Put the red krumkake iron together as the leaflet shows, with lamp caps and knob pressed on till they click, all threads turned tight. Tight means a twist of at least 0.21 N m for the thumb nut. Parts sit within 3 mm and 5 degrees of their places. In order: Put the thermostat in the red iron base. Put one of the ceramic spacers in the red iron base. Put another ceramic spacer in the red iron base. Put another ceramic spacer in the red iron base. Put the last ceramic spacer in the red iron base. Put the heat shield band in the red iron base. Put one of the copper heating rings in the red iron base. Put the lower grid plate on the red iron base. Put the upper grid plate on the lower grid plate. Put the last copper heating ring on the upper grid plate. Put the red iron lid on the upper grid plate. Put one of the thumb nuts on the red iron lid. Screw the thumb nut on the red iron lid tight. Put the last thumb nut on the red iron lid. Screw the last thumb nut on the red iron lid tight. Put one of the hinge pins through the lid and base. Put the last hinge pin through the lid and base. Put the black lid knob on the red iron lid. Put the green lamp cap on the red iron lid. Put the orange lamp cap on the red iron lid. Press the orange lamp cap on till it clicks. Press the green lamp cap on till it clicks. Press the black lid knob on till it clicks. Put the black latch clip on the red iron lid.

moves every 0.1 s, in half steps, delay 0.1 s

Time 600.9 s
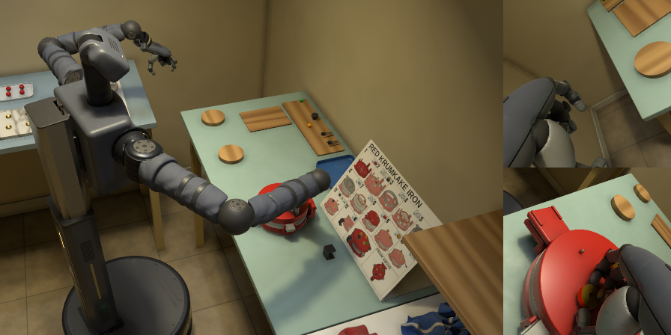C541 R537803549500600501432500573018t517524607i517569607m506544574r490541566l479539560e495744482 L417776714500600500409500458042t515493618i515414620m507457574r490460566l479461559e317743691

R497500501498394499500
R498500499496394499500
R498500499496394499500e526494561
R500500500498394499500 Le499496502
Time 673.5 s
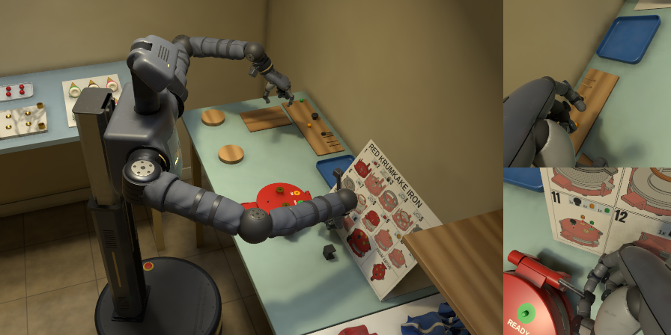C541 R562809545435572524575557533003t520533606i520558608m506545563r490543556l478542551e509748483 L533776663500600500402500522042t515493618i515414620m507457574r490460566l479461559e440743705

R502500496468488488500
R502500498468488490500
R502500498468488490500t500515493i502485490
R500500498468488488500
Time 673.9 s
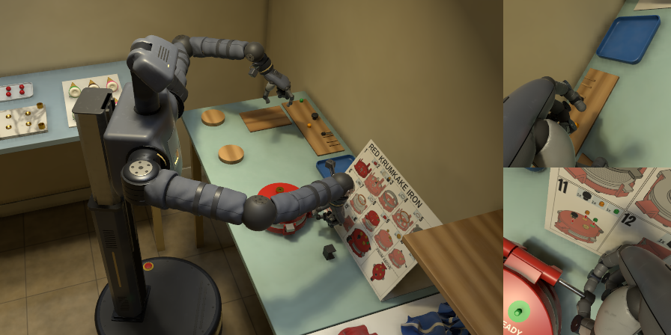C541 R563810543440580501577558526003t520533606i520558608m506545563r490543556l478542551e511742488 L533776663500600500402500522042t515493618i515414620m507457574r490460566l479461559e440743705

R500500498468488488500
R500500496468488488500e506470532
R500502498470490490500
R500500498474492492500
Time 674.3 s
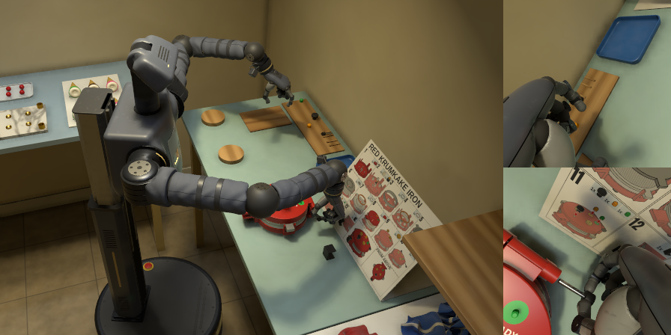C541 R563810542447582479580557520003t519533606i519558608m506545563r490543556l478542551e512738493 L533776663500600500402500522042t515493618i515414620m507457574r490460566l479461559e440743705

R500502498482492494500
R500500498488494496500
R498500498494498498500
hold
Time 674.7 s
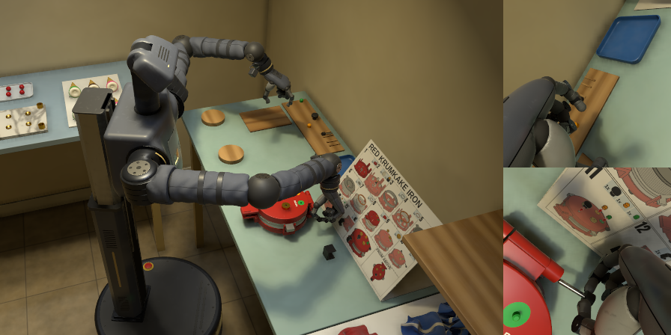C541 R563810541452580464582555516003t519533606i519558608m506545563r490543556l478542551e513735498 L533776663500600500402500522042t515493618i515414620m507457574r490460566l479461559e440743705

hold
hold
R500500500504502500500
R500500500506502500500
R500500500508504502500
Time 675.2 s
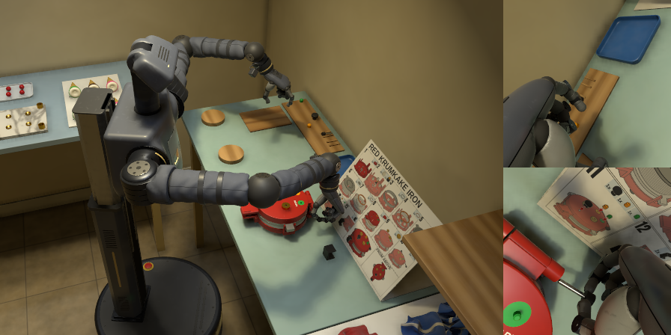C541 R563810541453581465582555516003t519533606i519558608m506545563r490543556l478542551e513735498 L533776663500600500402500522042t515493618i515414620m507457574r490460566l479461559e440743705

R500500498510504502500
R500500498510504502500
R500500500508504502500
R500500500508504502500
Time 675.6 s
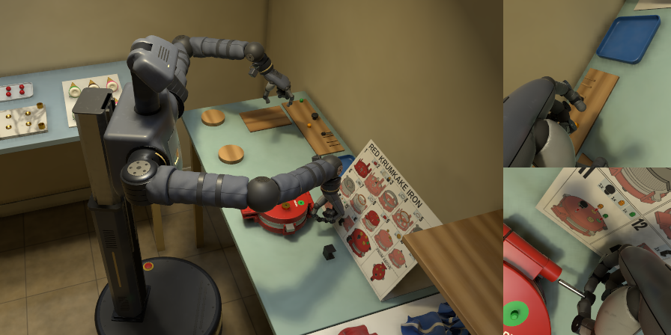C541 R563810541450582472582555517003t519533606i519558608m506545563r490543556l478542551e512736495 L533776663500600500402500522042t515493618i515414620m507457574r490460566l479461559e440743705

R500500498508504502500
R500500498508504502500
R500498500510504502500
R500500500510504500500
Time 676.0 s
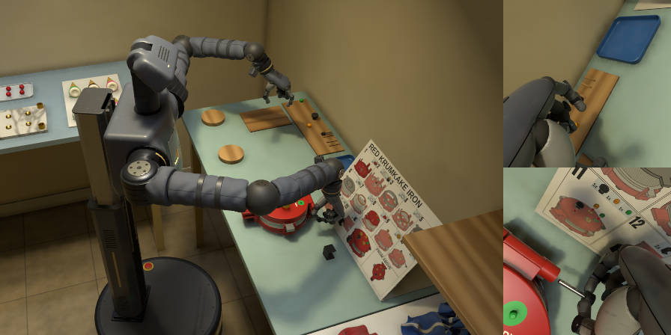C541 R563810541449583478581555518003t519533606i519558608m506545563r490543556l478542551e512737493 L533776663500600500402500522042t515493618i515414620m507457574r490460566l479461559e440743705

R500500498508502500500
R500500498508502502500t500515492
R500500498508504502500
R500500498508504502500
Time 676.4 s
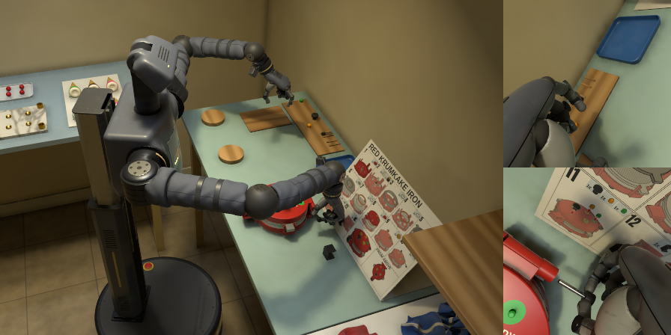C541 R563810541448584484581555520003t519533606i519558608m506545563r490543556l478542551e511738490 L533776663500600500402500522042t515493618i515414620m507457574r490460566l479461559e440743705

R500498500510504502500
R500500500510504502500
R498500500508504502500
R498500502
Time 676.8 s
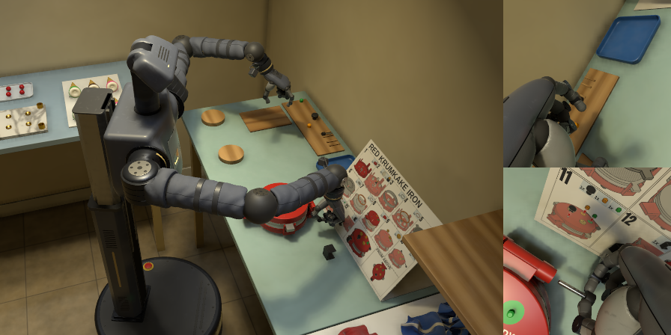C541 R563810541446584492581554521003t519533606i519558608m506545563r490543556l478542551e511740488 L533776663500600500402500522042t515493618i515414620m507457574r490460566l479461559e440743705

R498500506504502500500
hold
hold
hold
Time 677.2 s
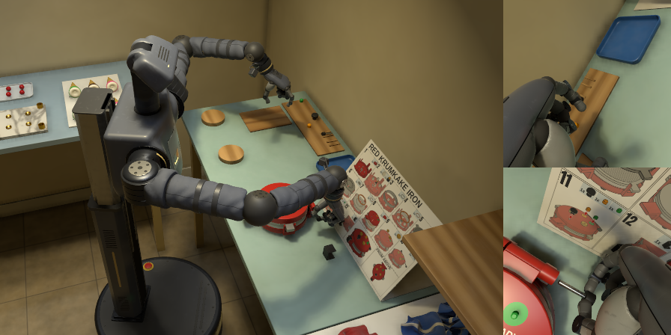C541 R563810542446584495581554521003t519533606i519558608m506545563r490543556l478542551e511740487 L533776663500600500402500522042t515493618i515414620m507457574r490460566l479461559e440743705

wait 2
R500498502498502500500
hold
R500500502498502500500
hold
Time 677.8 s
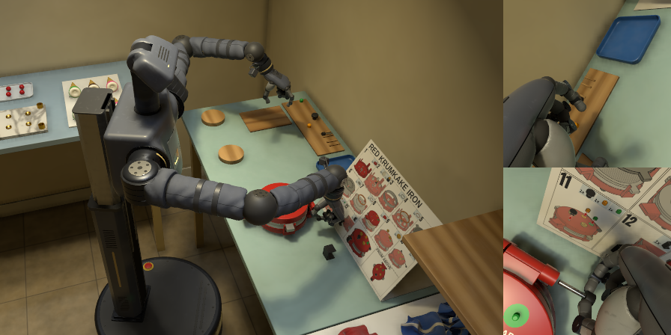C541 R563810543445584495582554520003t519533606i519558608m506545563r490543556l478542551e511740487 L533776663500600500402500522042t515493618i515414620m507457574r490460566l479461559e440743705

R498500502498500500500
R498498504
R498498504
R498500504
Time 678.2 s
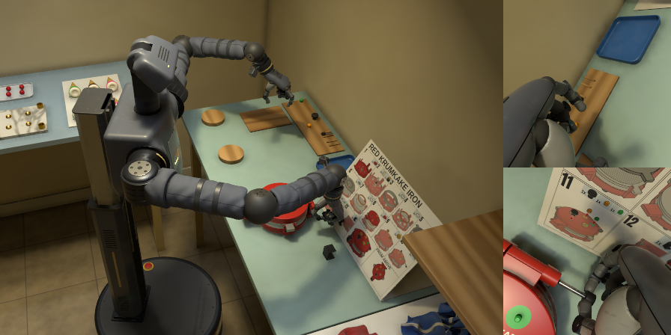C541 R563810543445584494582555519003t519533606i519558608m506545563r490543556l478542551e511740488 L533776663500600500402500522042t515493618i515414620m507457574r490460566l479461559e440743705

R498500506
hold
R500500504
hold
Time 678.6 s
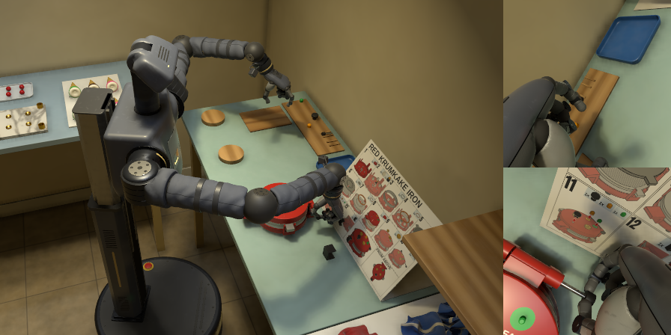C541 R562810544445584494582555519003t519533606i519558608m506545563r490543556l478542551e511740489 L533776663500600500402500522042t515493618i515414620m507457574r490460566l479461559e440743705

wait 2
R498500500
R498500506
R496500510
R496500512e500492506
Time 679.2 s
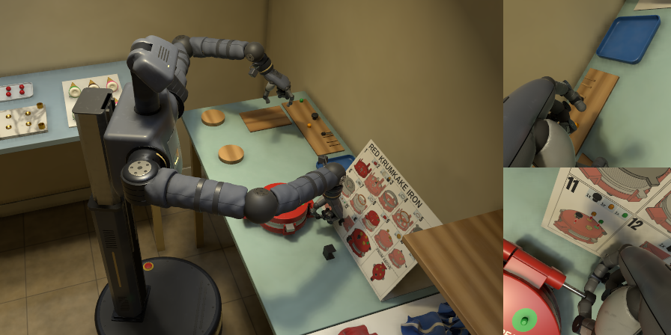C541 R562810545445584494582555519003t518533606i519558608m506545563r490543556l478542551e511740489 L533776663500600500402500522042t515493618i515414620m507457574r490460566l479461559e440743705

R496500510500502500500
R498498510t500514493
R498498508
hold
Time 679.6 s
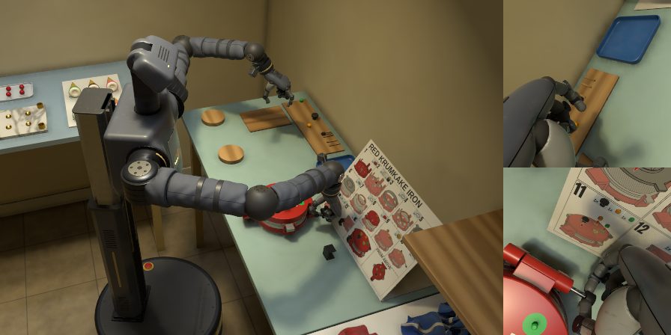C541 R561810547445584494582555518003t518533606i519558608m506545563r490543556l478542551e511739490 L533776663500600500402500522042t515493618i515414620m507457574r490460566l479461559e440743705

R498500504502500502500
R498500504
R498500504
R498500504502502500500
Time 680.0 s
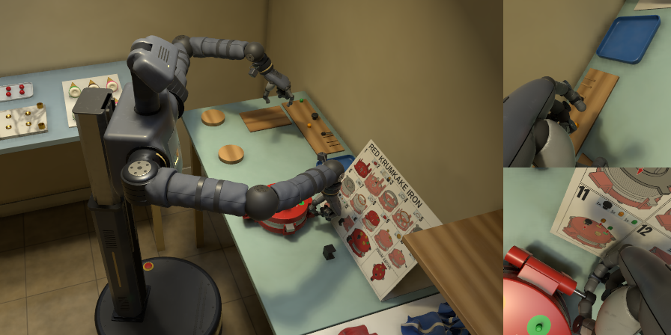C541 R561810548444583495581555519003t518533606i519558608m506545563r490543556l478542551e512739491 L533776663500600500402500522042t515493618i515414620m507457574r490460566l479461559e440743705

R498500502502502502500
R500500502502502502500
R500500504
R498500504502502502500
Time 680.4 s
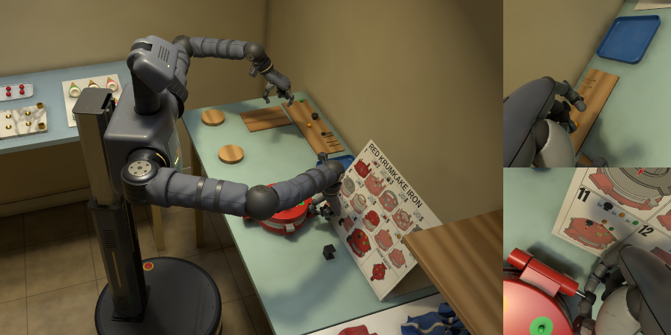C541 R561810549444583497581556518003t518533606i519558608m506545563r490543556l478542551e512740491 L533776663500600500402500522042t515493618i515414620m507457574r490460566l479461559e440743705

hold
R498500502502502502500
R498500504502502502500
R498500504502502502500
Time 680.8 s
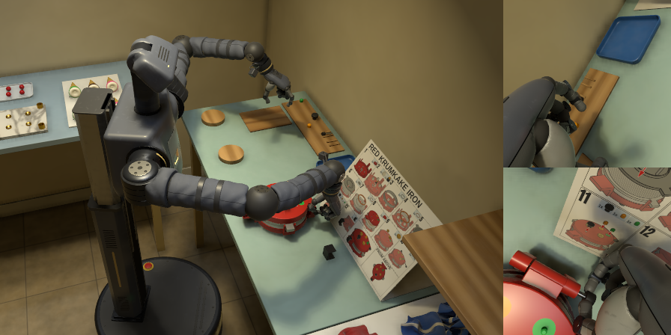C541 R561810550443582499580557518003t518533606i519558608m506545563r490543556l478542551e512740491 L533776663500600500402500522042t515493618i515414620m507457574r490460566l479461559e440743705

R500498502502502502500
R500498502502502502500
R498500502502500502500
R498500504502500502500
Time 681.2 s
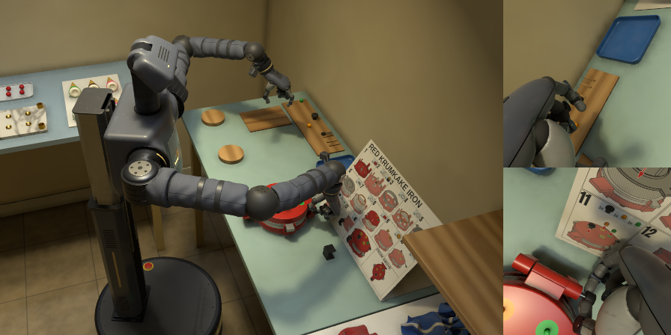C541 R561810551441581501580558517003t518533606i519558608m506545563r490543556l478542551e512741492 L533776663500600500402500522042t515493618i515414620m507457574r490460566l479461559e440743705

R500498504502502502500
R500498504502502502500
R498500502504502502500
R498500504504502502500
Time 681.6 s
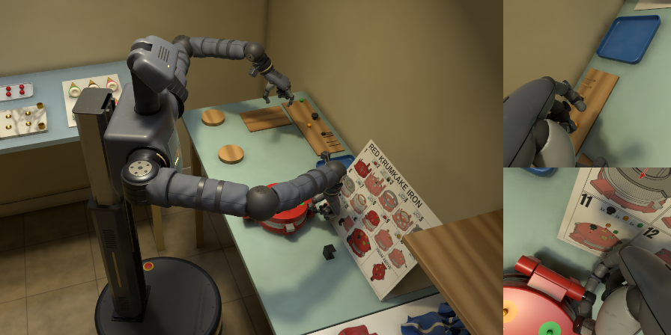C541 R560810551440580502579559518003t518533606i519558608m506545563r490543556l478542551e512741492 L533776663500600500402500522042t515493618i515414620m507457574r490460566l479461559e440743705

R498498504502502502500
R498498504502502502500
R498500504
R498500504500500502500
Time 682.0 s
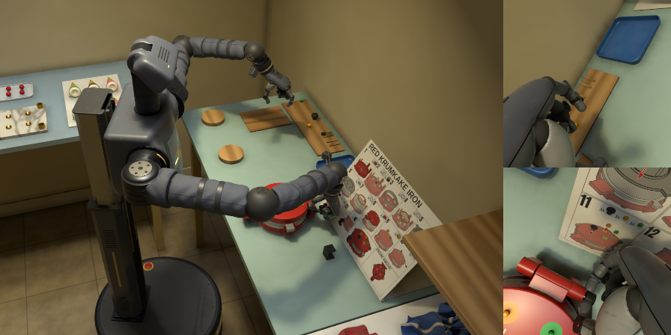C541 R560810552439579505578560517003t518533606i519558608m506545563r490543556l478542551e512742492 L533776662500600500402500522042t515493618i515414620m507457574r490460566l479461559e440743705

hold
hold
Rt500511495i502488493
R498500502t500504499i501496498
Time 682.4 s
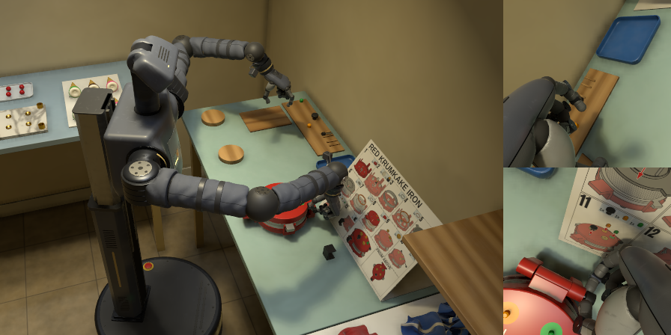C541 R560810552438578505578560517003t518533606i519558608m506545563r490543556l478542551e512742492 L533776662500600500402500522042t515493618i515414620m507457574r490460566l479461559e440743705

R500500500t500499500i500501500
R500500498t500498500i500502500
Rt500496500i500503500
Rt500502499i500497499m500498512r500498510l501498509
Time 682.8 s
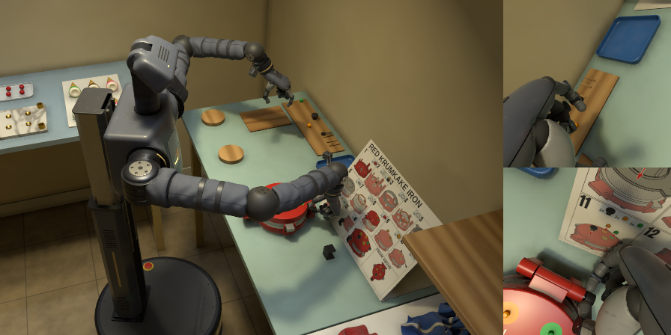C541 R560810552438578505578560517005t518532607i519560609m506545563r490543556l478542551e512742493 L533776663500600500402500522042t515493618i515414620m507457574r490460566l479461559e440743705

Rt500507498i500493497m500498510r500498508l501498507
R500500498t501511496i501490495m500499505r500499504l500499504
Rt501511495i502491495m500500497r500500497l500500498
Rm500500497r500500497
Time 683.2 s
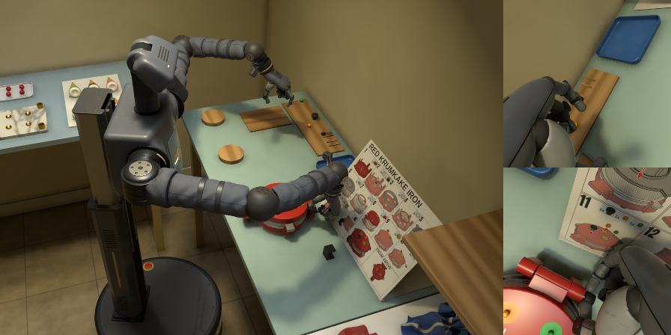C541 R560810552438578505578560518003t518533606i518559608m507543571r490541563l479540557e512742492 L533776663500600500402500522042t515493618i515414620m507457574r490460566l479461559e440743705

R498500500m500500497r500500497l501501498
R498500502m500500497r500500497l501501498
R498500504m500500497l500501498
R498500504
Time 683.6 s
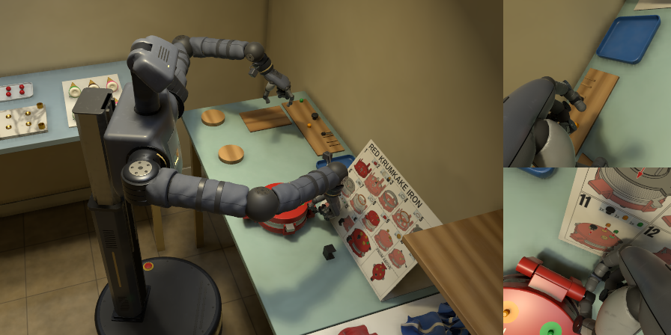C541 R560810552438578505578560517003t518534606i519559608m507543567r490541559l479540554e512742492 L533776663500600500402500522042t515493618i515414620m507457574r490460566l479461559e440743705

Rm500501497r500501498l500500498
hold
hold
Rt500505498i500495498m500500501 L504504502498492498500t500494493i500508488
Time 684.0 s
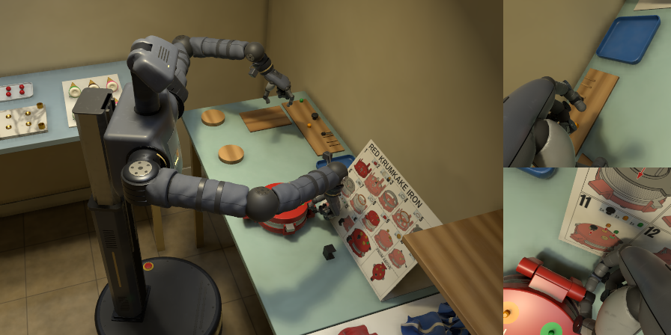C541 R560810552438578505578560517003t518534606i519559608m507544564r490541557l479541552e512742492 L533776662500600500402500522042t515493618i515414620m507457574r490460566l479461559e440743705

Rt500501500i500499500r500499501l500500501 L510508502498484498500t501488488i501511488
Rt500498500i500502500 L516514504498476496500t501489489i501510490
Rt500497501i500503500 L522516504496472496500t501491494i501509497
Rt500496500i500504500 L524518504494468494500t501492498i501506499
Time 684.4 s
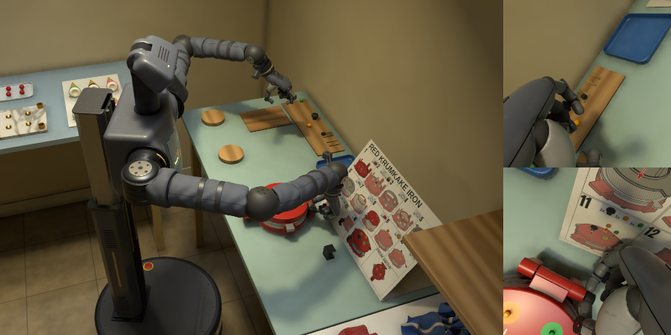C541 R560810552438578505578560517004t518533607i519560608m507544565r490541558l478541552e512742492 L535778663502600499401502512026t516482608i516425608m507457574r490460566l479461559e440743705

R500500500t500495500i500506500m500499503r500500502l500500502 L526518504494464494500t501492500i501505500
R502492488i499506500m500499505r500500504l501498503 L526520504496464494500t500498500i500501500
R504482476t500496500i499505499m500500506r500499504l501498503 L526520504496464494500t500498499i501507498m500500499r500500499l500500499
R502464464500500498500t500499500i499501500m500500506r500498503l501498503 L524520504496464494500t500502500i500503500m499500500r500500501l500500501
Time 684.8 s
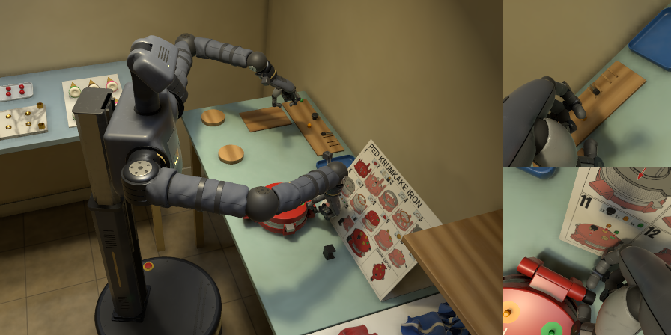C541 R560810551438578505578560518011t518528607i518566608m507543567r491540560l478540554e512742492 L541782664506600496401506486015t517474607i517431608m507457574r490460566l479461559e444741704

R495450456500500494500r500500502l500500502 L524518504496464494500t500498500
R479452436500500488500t500501500m500500503r500500502l500500502e471454420 L524518504496464494500t501492498i501507498m500500499r500500499l501500500
R465464416498502482500i500499500e455456395 L524520502494464494500t501498500i500499500m500500501r499500500l501500500
R457468405498502480500r500500502l500500502 L524520502494464496500
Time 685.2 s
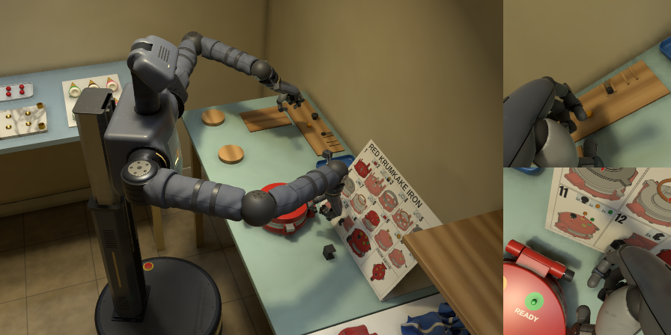C541 R558800539443582504582555517013t518527607i517567608m507543574r491539564l479538558e506733475 L547787665513599495410509457008t517470606i518438606m506457573r490460566l479461560e453737703

R455470405498500480500 L526518502496464496500t500503501m500500501r500500501
R455470407498500480500 L526518504496464494500e544478487
R457470409498500480500r499501501 L526520506496464494500e546482485
R457470409498500480500 L526518504496464494500e548488483
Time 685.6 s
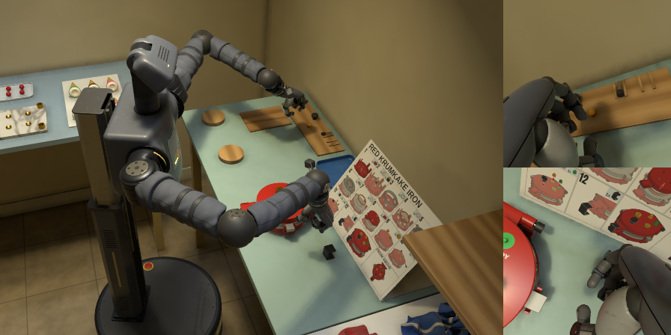C541 R549794519457590504590541516012t518528607i517566608m507543574r491539565l479538559e490729453 L553791666518598495425510435012t518472606i518434607m506457574r490460566l479461560e463734700

R457472407498500480500 L524522504494464496500e548492481
R457472405498500480500 L526520504496464494500
R457470407498500480500 L524520502496464494500
R457470407498500480500 L524518502496464494500
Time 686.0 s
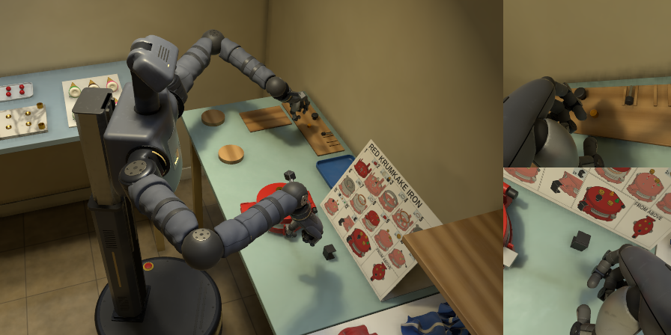C541 R542789501470595503595529515012t518528607i517566608m507543574r490540566l479539559e474730440 L558795667522598497443510419012t518472606i518434607m506457574r490460566l479461560e471733697

R455470407496500480500 L526518504494464494500
R455470407496502480500 L526520504494464496500
R457472409498502480500 L526520504496464496500
R461476415498500482500 L526520502496466494500e544500469
